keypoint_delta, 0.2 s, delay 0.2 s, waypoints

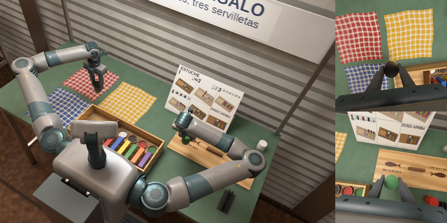R 205 1230 859, 19 93 33, 87 0 -50, 47. L -315 1212 1185, 0 100 0, 87 0 -48, 47. Base. Camera 1390, 6 77 64, 100 -8 0

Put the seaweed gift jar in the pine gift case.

R392499501500502495492502501 L499500499497500504507500499 B500500500
